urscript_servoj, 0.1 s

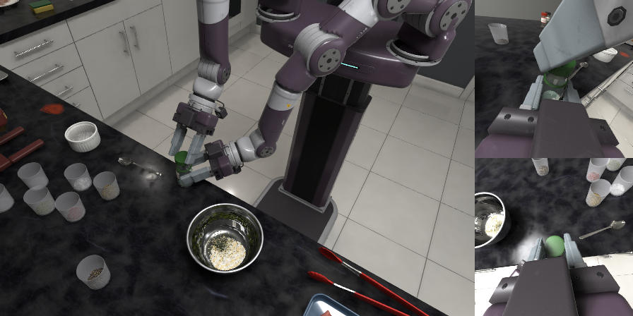R joints 0 45 27 108 -1 -41 0, 519 -186 108, 66 1 -75, 2 -100 0, 41. L joints -39 73 48 42 -2 -60 1, 518 -187 41, 74 -63 -25, -65 -76 0, 42. Torso joints 905. Camera 892 207 670, -58 -36 -73, -55 83 3
servoj([-0.0063, 0.7820, 0.4647, 1.8857, -0.0091, -0.7098, -0.0044]) # right
rq_move(145) # right
servoj([-0.6764, 1.2822, 0.8452, 0.7408, -0.0342, -1.0448, 0.0139]) # left
rq_move(141) # left
set_torso([0.905])

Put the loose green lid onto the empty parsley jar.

servoj([-0.0057, 0.7972, 0.4690, 1.8747, -0.0097, -0.7191, -0.0046]) # right
rq_move(173) # right
servoj([-0.6763, 1.2838, 0.8443, 0.7397, -0.0341, -1.0442, 0.0132]) # left
rq_move(168) # left
